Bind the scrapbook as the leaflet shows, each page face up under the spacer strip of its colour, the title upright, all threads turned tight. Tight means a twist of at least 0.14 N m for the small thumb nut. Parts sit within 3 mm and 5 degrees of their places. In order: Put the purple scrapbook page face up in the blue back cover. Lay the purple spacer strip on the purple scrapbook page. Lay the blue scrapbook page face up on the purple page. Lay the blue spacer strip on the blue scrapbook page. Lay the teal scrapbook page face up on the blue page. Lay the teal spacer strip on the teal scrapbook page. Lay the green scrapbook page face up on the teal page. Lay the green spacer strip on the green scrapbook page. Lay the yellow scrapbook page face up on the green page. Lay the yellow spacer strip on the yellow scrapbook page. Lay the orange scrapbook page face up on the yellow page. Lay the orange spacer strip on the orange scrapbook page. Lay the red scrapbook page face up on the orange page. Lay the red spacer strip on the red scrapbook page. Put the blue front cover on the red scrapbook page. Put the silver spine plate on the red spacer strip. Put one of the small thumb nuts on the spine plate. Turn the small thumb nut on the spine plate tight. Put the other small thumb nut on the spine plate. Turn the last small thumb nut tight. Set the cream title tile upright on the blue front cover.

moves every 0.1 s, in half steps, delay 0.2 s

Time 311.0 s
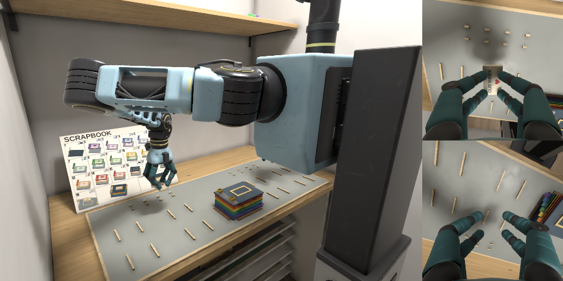C517 R566586479500600500447500415032t519476631i519524631m481524631r481476631e642533478 L461590430495600500579504561016t519516629i519484630m481484630r481516630e446503363

L682500517501622502500t500481491i500531483m500530483r500469483
L682500517501622502500t500480491i500532482r500469482
L682500517503622501500
L675500515502616499500e568502616
L660500514504604499500e572504604
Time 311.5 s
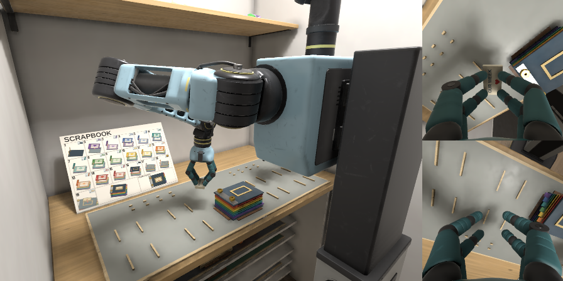C517 R566586479500600500447500415032t519476631i519524631m481524631r481476631e642534478 L496590434494600504598507482016t519516629i519484630m481484630r481516630e451503382

L629506510503586497500e567508582
L595520505501562497500
L558530503501540497500
L530534500
L513530500
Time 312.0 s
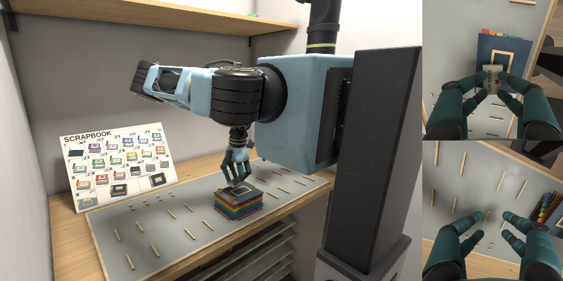C517 R566587480500600500447500415032t519476631i519524631m481524631r481476631e642534478 L525591437498600508566508425016t519516629i519484630m481484630r481516630e465504402

hold
hold
hold
hold
hold
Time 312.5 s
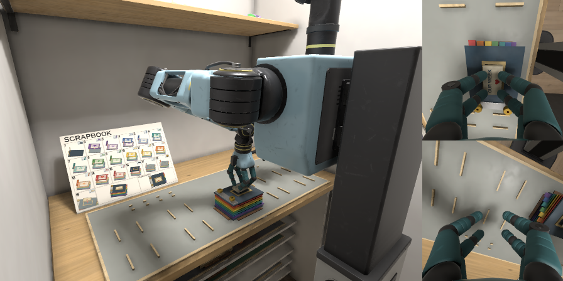C517 R566586480500600500447500415032t519476631i519524631m481524631r481476631e642534478 L529596438499600509559507419016t519516629i519484630m481484630r481516630e468507405

hold
L499500496
L496500495
hold
hold
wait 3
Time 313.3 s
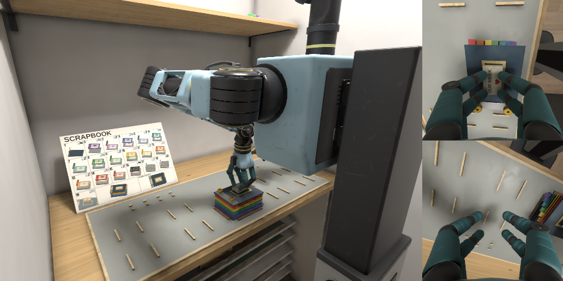C517 R566586480500600500447500415032t519476631i519524631m481524631r481476631e642534478 L529597438499600509559507419016t519516629i519484630m481484630r481516630e467507405

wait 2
L499502498
L499506498501502502500
L499508496
L499510496
L501510496
L499506492
L499504492497500499500
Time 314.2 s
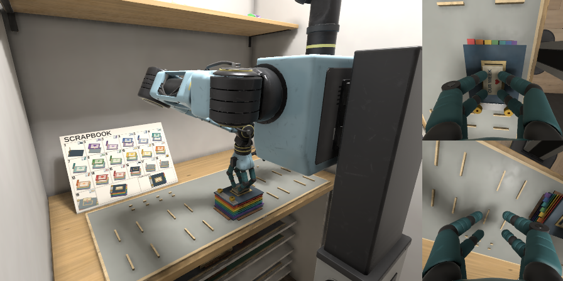C517 R566586480500600500447500415032t519476631i519524631m481524631r481476631e642534478 L529598437499600509558508419016t519516629i519484630m481484630r481516630e468508405

L499504496489500498500
L498504501484500497500
L499506503487500498500
L499504503491500499500
L500504500
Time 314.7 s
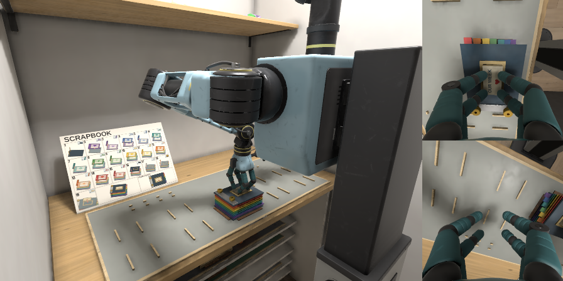C517 R566586480500600500447500415032t519476631i519524631m481524631r481476631e642534478 L529599437500600504558504419016t519516629i519484630m481484630r481516630e468509406

hold
hold
hold
L499502498t500483492i500529484m500528485r500471484
L499500498t500492497i500515493m500515493r500485493
Lt500504501i500499500m500498500r500502500
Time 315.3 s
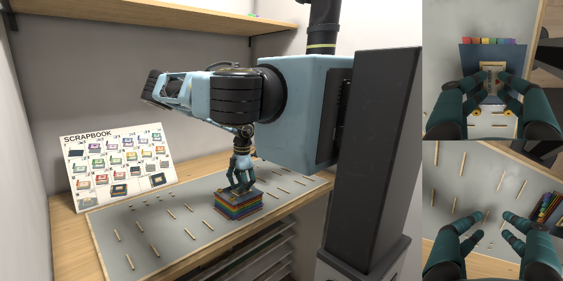C517 R566586480500600500447500415032t519476631i519524631m481524631r481476631e642534478 L529599438499600500558500419016t519516630i519484630m481484630r481516630e469509406

L501498497t500508502i500492501m500492501r500508501
L501492497t500509501i500490501m500491501r500509501
L501484497t500508501i500490501m500493501r500509501
L497474497t500502501i500496501r500504501
L491466493t500499500r500501500
L473460482i500501500r500499500
L451458469
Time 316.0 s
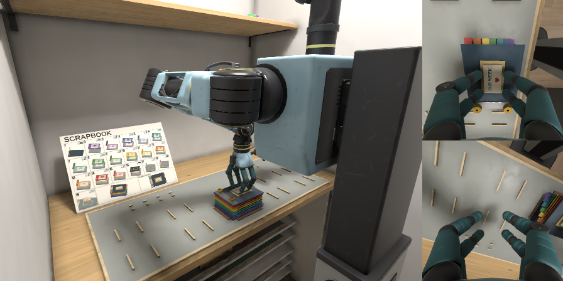C517 R566586480500600500447500415032t519476631i519524631m481524631r481476631e642534478 L529597437500600500558500419034t519525631i519475631m481476631r481525631e468508406

L421456451
L397456436
L378454424e422456368
L372454418
L379456422
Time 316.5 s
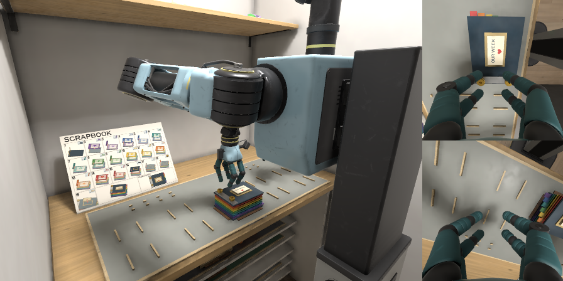C517 R566586480500600500447500415032t519476631i519524631m481524631r481476631e642534478 L515588430500600501558501419032t519524631i519475631m481476631r481524631e458502395

L395462429
L420470447
L444480462
L469490479
hold
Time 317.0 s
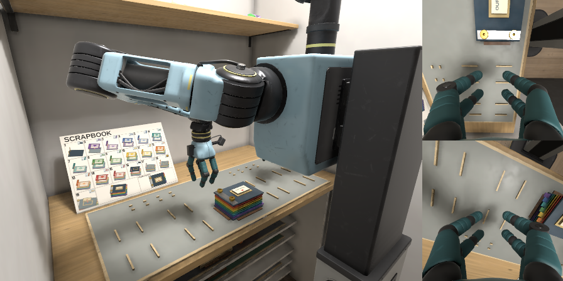C517 R566586479500600500447500415032t519476631i519524631m481524631r481476631e642533478 L494580417501600501558501419032t519524631i519476631m481476631r481524631e447497365

hold
L499498496
hold
hold
hold
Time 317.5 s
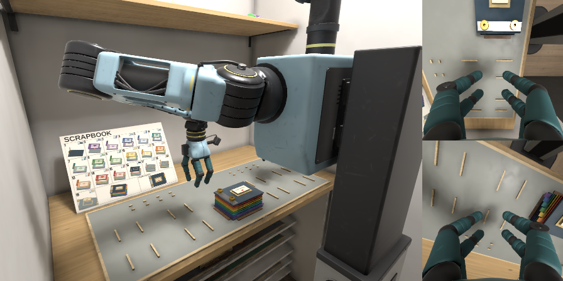C517 R566586480500600500447500415032t519476631i519524631m481524631r481476631e642533478 L491580415500600500558500419032t519524631i519476631m481476631r481524631e446497359

hold
hold
hold
hold
hold
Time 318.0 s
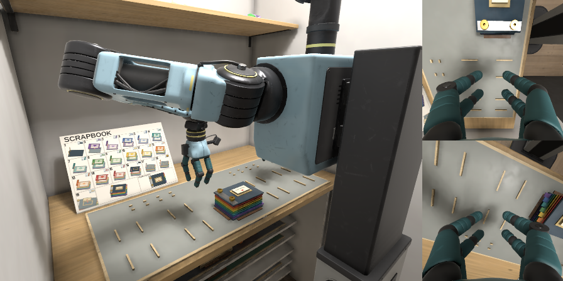C517 R566586479500600500447500415032t519476631i519524631m481524631r481476631e642533478 L491579415500600500558500419032t519524631i519476631m481476631r481524631e446497359

done
